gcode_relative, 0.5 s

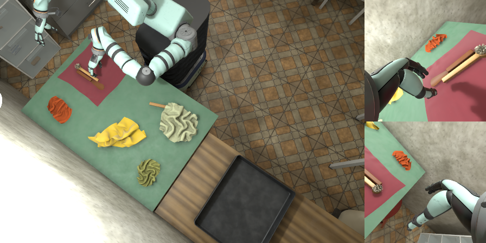R 566 -353 173, 0 1 -100, 100 1 0, 81, tips 13 -10 103, 18 89 104, 3 90 105. L 553 -81 92, 9 0 -100, -99 -12 -9, 40, tips 12 -13 105, 18 -65 105, 3 -66 105. Base. Camera 755 624 1245, -19 -15 -97, -58 82 -1

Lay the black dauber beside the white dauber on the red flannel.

T2 G91 G1 X-14.9 Y94.1 Z0.6 A-0.2 B1.4 C4.0 S39.6
